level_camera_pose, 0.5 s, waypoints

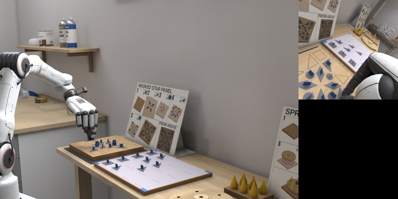R -283 483 1871, 10 99 -7, 71 -12 -70, 0, tips 22 57 176, 23 74 178, 9 64 89, -14 61 80, -31 59 72. Base. Camera 563, 0 17 99, 100 3 0
R429621718510599493571488430000t500500500i500500500m500500500r500500500l500500500 B500500500

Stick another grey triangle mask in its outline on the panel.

R422623722506599490544489411000t501509497i502491497r500499501l501500500
